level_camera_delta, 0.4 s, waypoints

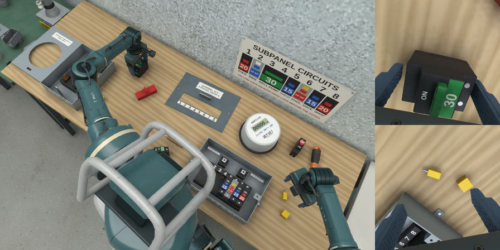R 399 1019 205, 0 100 0, 37 1 -93, 87. L -222 1119 829, 0 100 -1, -56 -1 -83, 91. Base. Camera 1977, 1 91 42, 100 -1 0

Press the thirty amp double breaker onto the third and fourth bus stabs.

R500500500 L500502500500500501460 B500500500
